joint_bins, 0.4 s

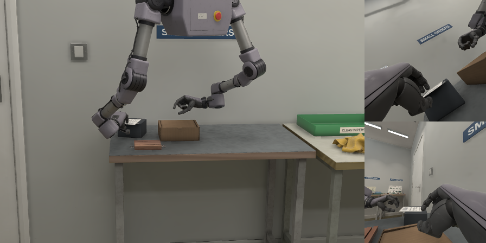R joints -25 16 92 116 -51 -78, 290 -126 144, 19 79 -58, 78 24 58, 12, tips 15 28 124, 22 66 125, 5 44 74, -11 40 66, -27 38 60. L joints -6 15 58 131 -66 -132, 365 156 88, 55 -61 -57, -38 43 -82, 17, tips 16 -32 123, 22 -64 124, 5 -65 124, -11 -40 65, -27 -38 59. Torso joints 753. Base. Camera -1776 1474 671, 77 -60 -22, -62 -79 1

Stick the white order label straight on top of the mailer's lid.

128 128 128 129 128 128 32 128 128 128 128 128 128 128 128 128 128 128 128 128 128 128 128 128 128 128 128 128 69 128 128 128 128 128 128 128 128 128 128 128 128 128 128 128 128 128 128 128
